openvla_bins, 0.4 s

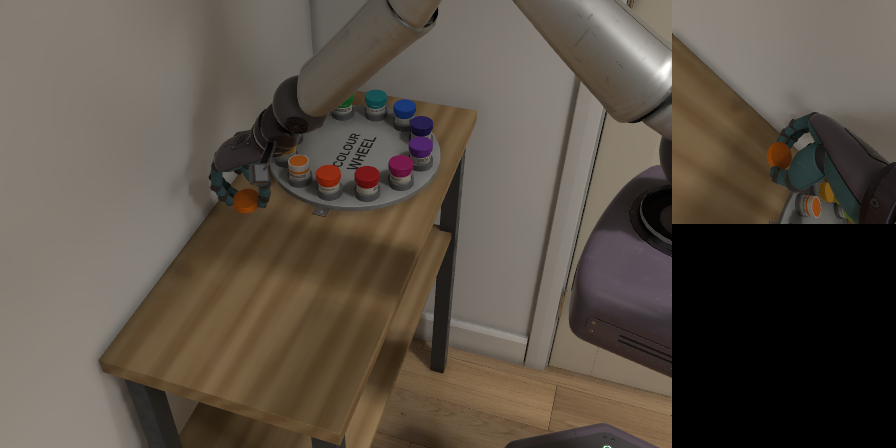R -141 -41 1198, 8 62 78, -95 -19 26, 35, tips 15 22 124, 24 72 125, 7 72 125, -10 43 56, -21 41 51. Base. Camera 848, -4 -75 -66

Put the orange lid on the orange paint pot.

163 85 176 140 116 113 53 128 128 128 128 128 128 128 128 128 128 128 128 128 128 128 128 128 128
